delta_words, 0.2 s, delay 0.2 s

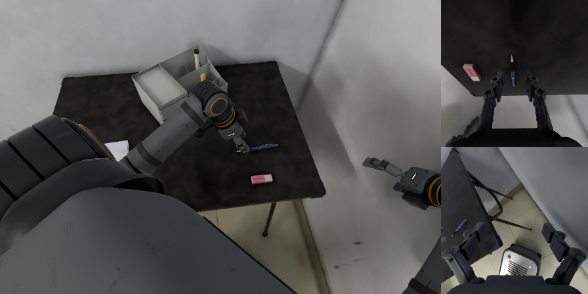R 428 559 254, -12 79 61, 81 43 -40, 106. L 68 587 378, 40 91 10, -18 -2 98, 40. Camera 1400, 0 85 52, 100 0 0

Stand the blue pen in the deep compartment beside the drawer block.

R right 0 tipaway 0 L right 2 down 1 near 4 tipnear 1 tipright 1
